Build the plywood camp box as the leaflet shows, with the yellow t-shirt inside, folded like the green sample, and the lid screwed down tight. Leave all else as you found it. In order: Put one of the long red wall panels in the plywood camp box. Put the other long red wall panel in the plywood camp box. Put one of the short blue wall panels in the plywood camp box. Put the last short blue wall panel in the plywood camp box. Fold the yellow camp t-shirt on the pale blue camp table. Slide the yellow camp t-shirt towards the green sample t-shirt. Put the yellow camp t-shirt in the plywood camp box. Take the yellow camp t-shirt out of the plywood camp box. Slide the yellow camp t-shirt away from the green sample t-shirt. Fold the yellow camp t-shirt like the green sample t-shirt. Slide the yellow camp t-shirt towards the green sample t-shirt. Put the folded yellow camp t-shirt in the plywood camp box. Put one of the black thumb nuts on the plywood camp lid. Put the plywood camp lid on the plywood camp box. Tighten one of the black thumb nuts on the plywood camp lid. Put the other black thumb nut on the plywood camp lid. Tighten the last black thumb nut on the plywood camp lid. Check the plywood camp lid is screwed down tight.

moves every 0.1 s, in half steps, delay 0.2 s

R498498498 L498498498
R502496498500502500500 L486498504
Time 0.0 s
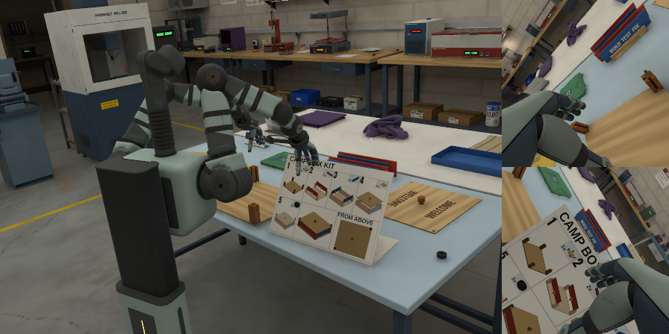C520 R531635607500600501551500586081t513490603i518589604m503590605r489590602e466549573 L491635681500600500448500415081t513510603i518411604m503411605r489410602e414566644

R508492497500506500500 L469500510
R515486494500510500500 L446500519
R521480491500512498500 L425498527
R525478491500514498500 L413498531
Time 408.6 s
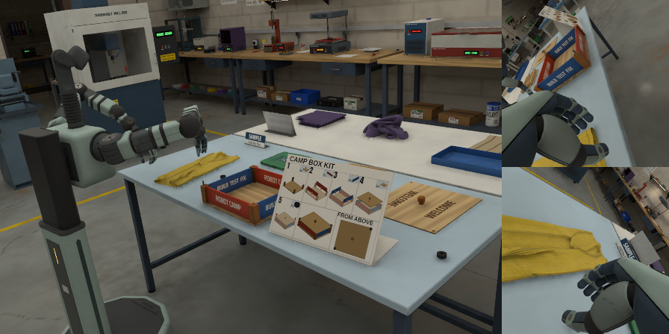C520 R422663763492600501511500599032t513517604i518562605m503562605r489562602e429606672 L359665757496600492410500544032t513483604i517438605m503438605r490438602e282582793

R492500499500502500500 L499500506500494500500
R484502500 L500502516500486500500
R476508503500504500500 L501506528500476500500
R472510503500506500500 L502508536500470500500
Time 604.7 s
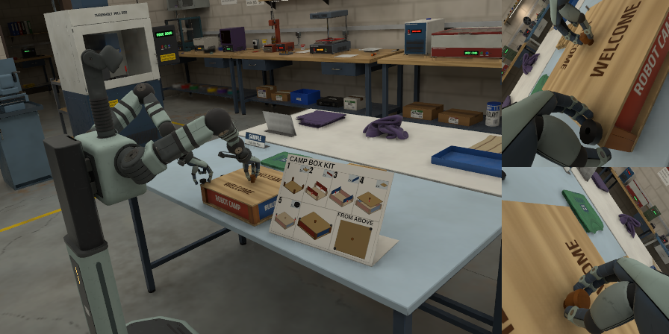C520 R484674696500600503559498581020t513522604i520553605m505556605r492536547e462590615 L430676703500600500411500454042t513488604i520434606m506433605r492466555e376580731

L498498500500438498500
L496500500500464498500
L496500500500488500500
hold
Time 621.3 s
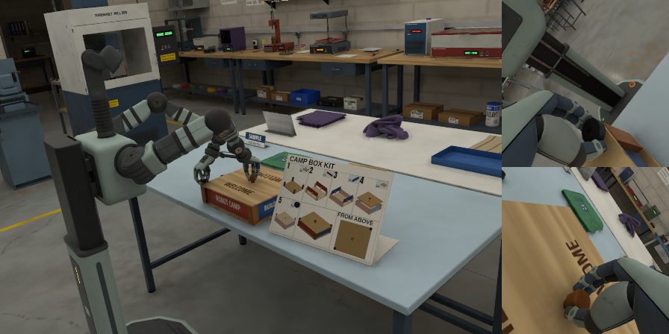C520 R484674696500600503559498580020t513522604i521552605m506555605r492536547e462590615 L430676703499600500581500558019t513479604i518445605m504450604r492463546e392589713

L498496500t499500500i501500500m500499500
Lt499501500i501500500
Ri497487495m500489496 L497498504500488500500i501500500m500499500
L495498509500472500500t500502499i501498499m500497499
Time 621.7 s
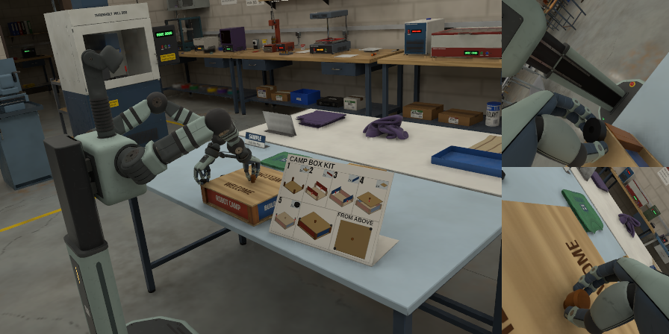C520 R484674696500600503559498580020t513522604i521552605m506555605r492536547e462590615 L430676703500600500581500558023t513481604i521443606m505448605r492463546e392589713

L495500507500440500500t500505499i500494499m500491499r500501502
L496500502502408498500t500508500i499490499m500486499r500501504
L496500502500392500500t500506501i499492500m500488500r500501504e430508607
L496498500500392500500t500503501m501494501r500501504
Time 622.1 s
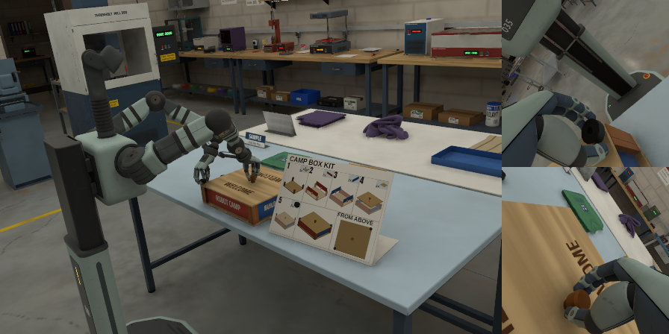C520 R484674696500600503559498581020t513522604i520552605m507556605r492536547e462590615 L430676704500600500558500581031t513484603i521440605m505442604r492464547e388588720

L496498498500392500500i499499501r500501504
L498498498500392500500t500499500r500501504e424510570
L500498498500392500500m500501500r500501503
L500500500502392500500
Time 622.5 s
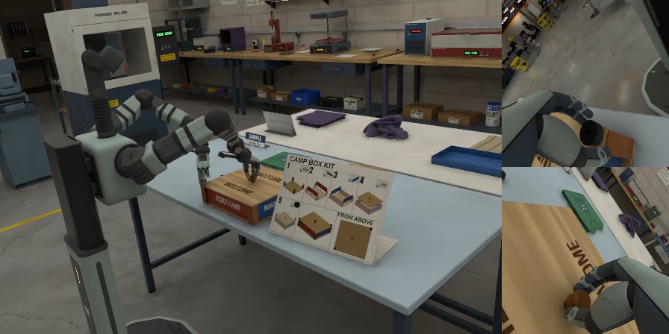C520 R484674696500600503559498580020t513522604i520552605m507556605r492536547e462591614 L430676704500600500480500598043t513488604i520433605m505433605r492465553e372589740

L500498500502390500500e466498518
L500498500502390498500
L500498500502396498500
L500498500502402500500e542478463
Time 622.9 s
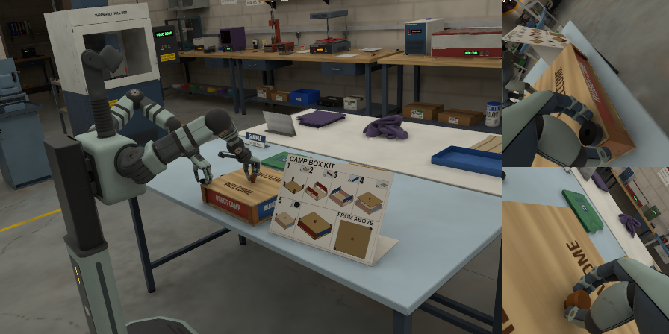C520 R484674696500600503559498580020t513522604i520552605m507556605r492536547e462590615 L430676704499600500415499553042t513488604i520433606m505434605r492466555e360589749

Rt504524492i498488496 L502498498500408500500
L502498498500410498500
L500498498502412498500
L500500500502408500500e578486396
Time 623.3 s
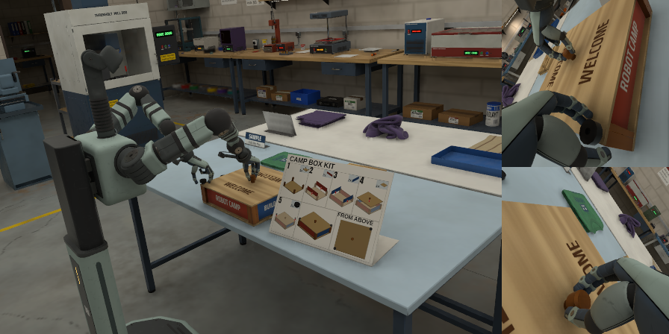C520 R484674696500600503559498580020t513522604i520552605m507556605r492536547e462591615 L430676704499600500401499484042t513488604i520433606m505434605r492466555e367584741

L500498500500406500500
L498498500500420500500
L498498500500442500500e533504440
L496500500500468500500
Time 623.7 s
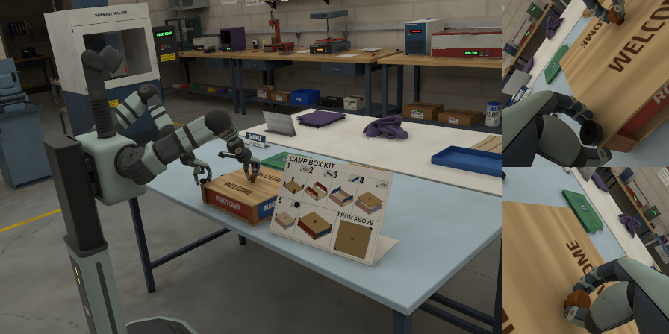C520 R484674696500600503559498581020t513522604i520552605m507556605r492536547e462591615 L430676704500600500432500427042t513488604i520433606m505434605r492466555e383580720

hold
hold
hold
Lt500497500i500503500m500503500
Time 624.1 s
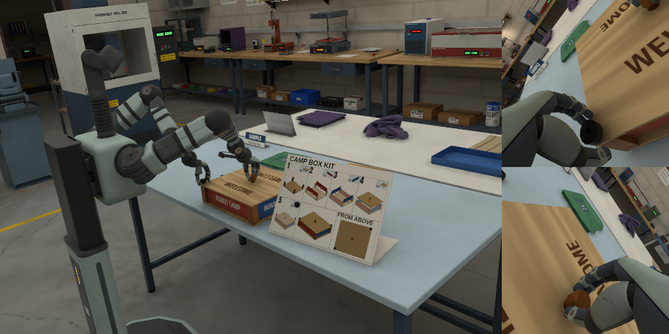C520 R484674696500600503559498581020t513522604i520552605m507556605r492536547e462590615 L430676704500600500448500414042t513488604i520433606m505434605r492466555e387580711

Lt500495500i500505500m500505500
Li500506500m500505500
Lt500496500i500506500m500505500
Lt500496500i500506500m500505500
Li500506500m500505500
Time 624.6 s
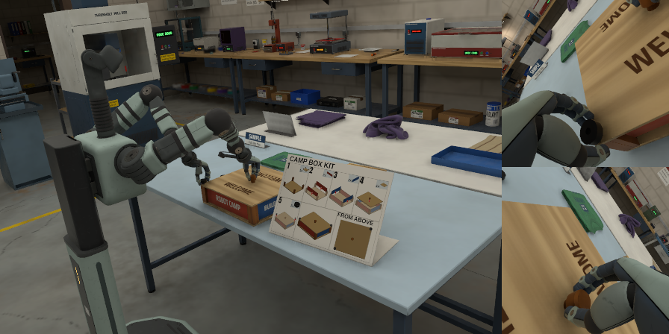C520 R484674696500600503559498581020t513522604i520552605m507556605r492536547e462590615 L430676704500600500448500415034t513484604i520438606m505438605r492466555e387580711

Lt499496500i500507500m500505500
Lt499496500i500501499m500500499
Rm498488495 Lt499500500i500503499m500501500
Lt501488497i499509498m500506498r500500499
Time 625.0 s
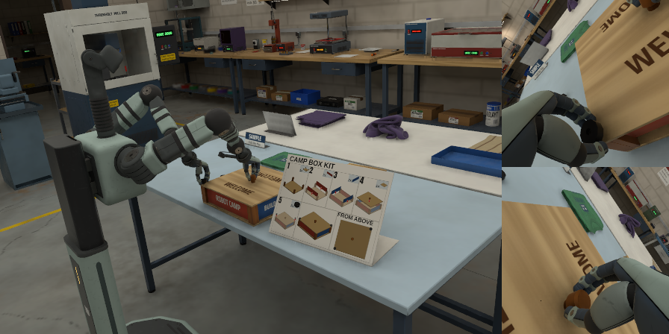C520 R484674696500600503559498581020t513522604i520552605m507556605r492536547e462590615 L430676704500600500448500415024t513480605i520444606m505443606r492466555e387580711

Lt503475491i498516495m499513495r500500498
Lt504466485i497520493m499518492
Li497519492r500500498
Lt503467485i497520492m500517492r500500498
Lr500500498
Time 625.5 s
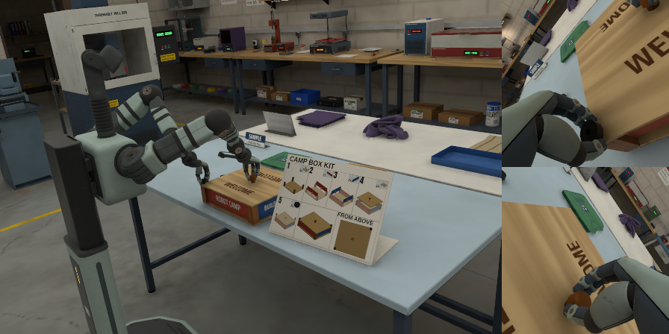C520 R483674696500600503559498581018t516523604i520551605m505556605r492536547e462590615 L430676704500600500448500415020t514478604i520446606m505445605r492466553e388580711

Rt500522492i498490496 Lr500500498
hold
Lt503466484i494518493r500500498
hold
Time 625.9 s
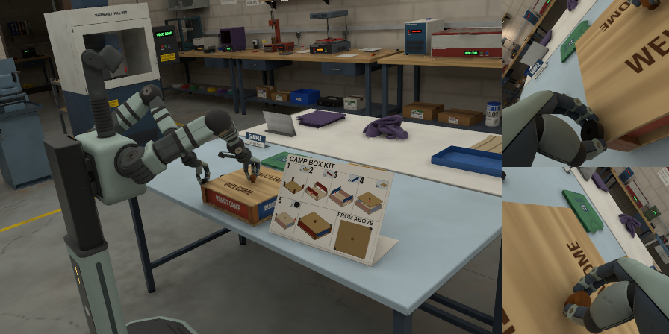C520 R484674696500600503559498581018t516523604i520551605m505556605r492536547e462590615 L430676704500600500448500415020t513478604i523447605m507445605r492466551e388580711

Lt504466484r500500498
Rt499522492
hold
Li497520492r500499499
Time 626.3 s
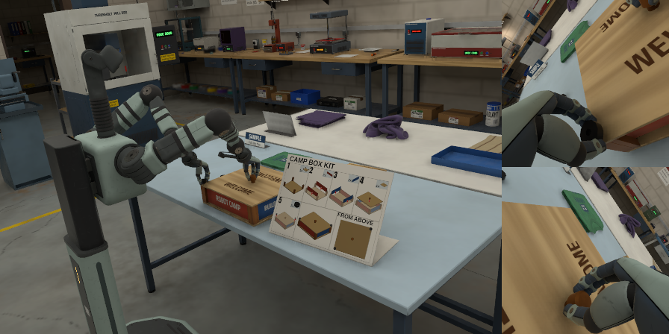C520 R484674696500600503559498581018t516523604i520551605m505555605r492536547e462590615 L430676704500600500448500415020t513478604i520446606m507444605r492466549e388580711

hold
Rt498522492i498491497
L496500500500506500500
L496500500500518500500t505466484r499499499
L496500500500538500500
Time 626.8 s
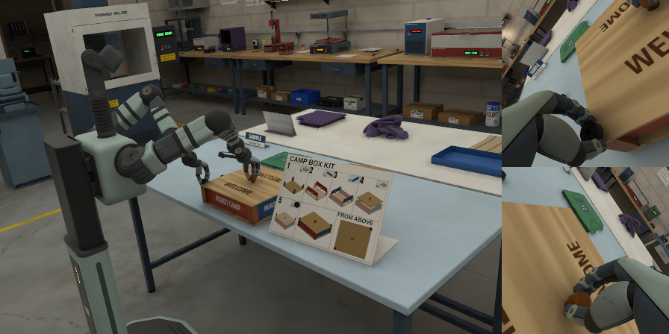C520 R484674696500600503559498580018t515523604i520551605m505555605r492536547e462590615 L430676704500600500448500415020t513478604i519446606m507444605r492465548e388580711

L496502500500564500500
Rt497522492 L494502501500580500500
L494502501500586500500
L494502501498588500500e425528612
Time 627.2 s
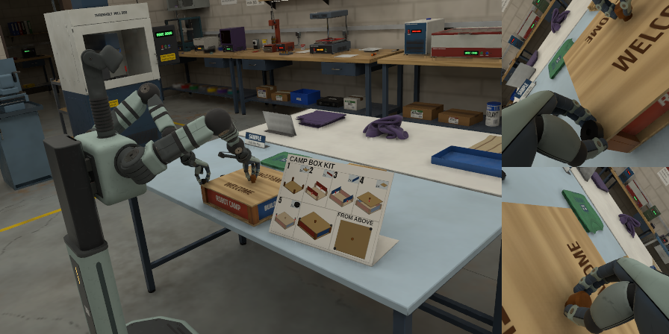C520 R484674696500600503559498580018t515523604i519551605m505556605r492536547e462590615 L430676704500600500426500433020t515478604i519445606m507445605r491464547e383579718

L494502501498588500500
L492502501500586500500t500467484m498516493
L492502501500588500500
L494502501500590500500e457538545
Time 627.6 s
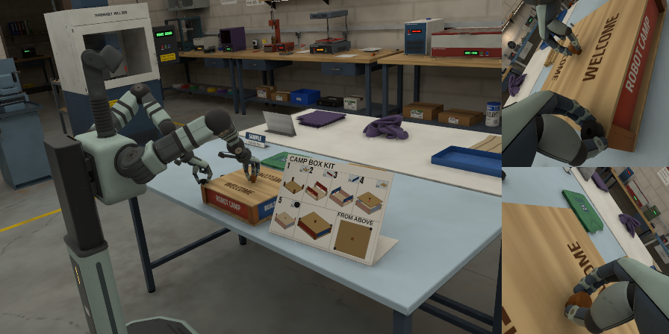C520 R483674696500600503559498580018t514523604i519551605m505556605r492536547e462590615 L430676704500600500400500490020t516478604i519445606m507445605r491464547e368582739

L494502501498588500500
L494502501498572500500
L494500501500538500500
hold
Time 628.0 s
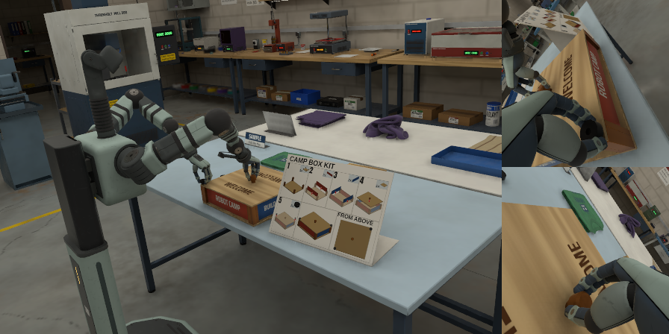C520 R483674696500600503559498580018t514523604i519551605m505556605r492536547e462591615 L430676704500600500415500553020t515477604i519445606m505444605r491464547e359589749

Rt497522492i500492497m500488495
L496502500t501468485m499518492
L496502500500506502500
L496502500500518502500
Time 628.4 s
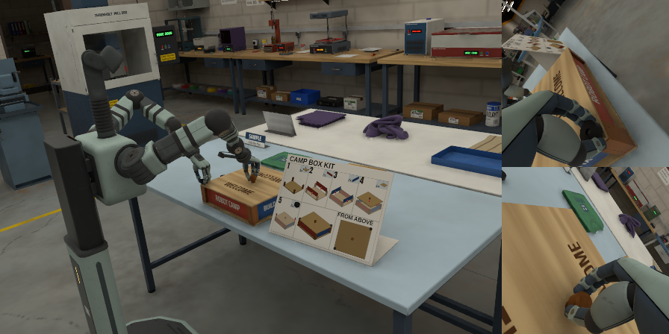C520 R483674696500600503559498580017t514523604i519550605m505556605r492536547e462591615 L430676704501600500425501566020t514477604i519445606m505444605r491464547e359589749

L496502500500540502500
L496502500500566502500
L496502500500582502500
Rt497522492i498495498m499487495 L496502502500588502500
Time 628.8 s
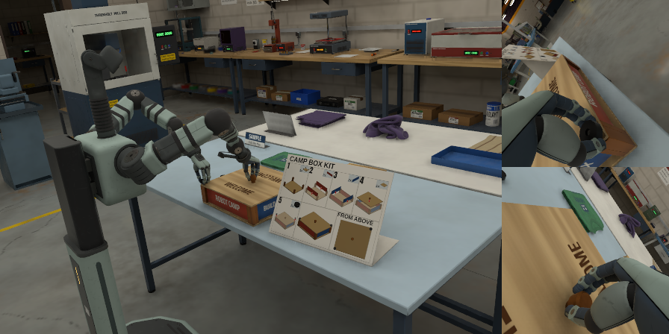C520 R483674696500600503559498580017t513523604i520549604m506556605r492536547e462591615 L430676704501600500436500577020t513477604i519445606m505444605r491464547e361590748

R502498498 L496502502500590502500
L496502500500590500500
L496502500500590500500
L498500500500590502500
